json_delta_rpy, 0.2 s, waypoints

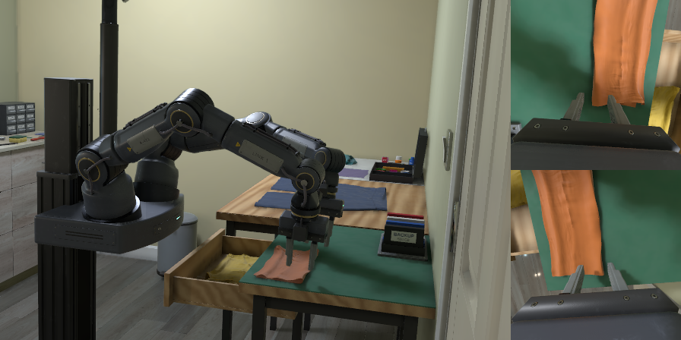R 618 -254 847, -6 18 -98, 100 -3 -6, 44. L 625 -40 846, -7 -17 -98, -100 3 6, 44. Base. Camera 849 -1671 1305, -24 96 -16, 97 25 5

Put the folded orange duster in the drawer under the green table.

{"right": {"position": {"x": -0.3, "y": 0.4, "z": 0.1}}, "left": {"position": {"x": -0.2, "y": 0.2, "z": 0.3}, "rotation": {"roll": 0.0, "pitch": -0.1, "yaw": 0.0}}}
